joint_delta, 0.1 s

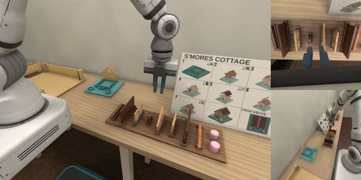R joints 56 27 112 1 41 -62, 333 -404 178, 1 0 -100, 10 -99 0, 15. Torso joints 544. Camera -109 -502 448, 78 35 -52, 40 -92 -1

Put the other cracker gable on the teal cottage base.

R526522481492496530500
